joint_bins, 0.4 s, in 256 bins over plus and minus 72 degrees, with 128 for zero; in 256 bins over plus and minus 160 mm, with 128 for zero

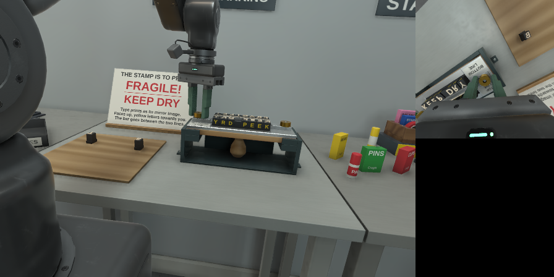R joints 7 42 85 0 53 -156, 558 -128 112, -1 0 -100, 50 86 -1, 30. Torso joints 468. Base. Camera -85 -207 251, 95 8 -31, 10 -99 6

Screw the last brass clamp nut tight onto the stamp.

128 128 128 128 128 120 33 128 128 128 128
